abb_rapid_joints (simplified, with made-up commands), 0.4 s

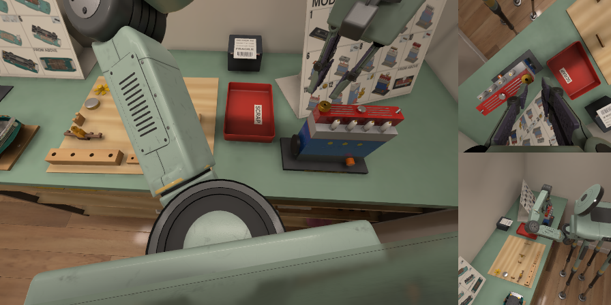R joints -23 115 52 114 50 110 121, 457 -225 224, 0 0 -100, 75 66 0, 26. Torso joints 557. Base. Head -8 61. Camera 220 -10 449, 48 -7 -88, -15 -99 0
MoveAbsJ [-22.8,114.7,52.0,114.2,49.6,110.0,121.4], v10, fine, tool0;
g_MoveTo 25.8;
Set_torso [557.4];
Set_base [0.0,0.0,0.0];
Set_head [-8.3,61.2];

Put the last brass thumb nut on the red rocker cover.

MoveAbsJ [-30.4,118.5,60.4,108.3,52.2,105.5,97.1], v200, fine, tool0;
Set_base [0.0,0.1,0.0];
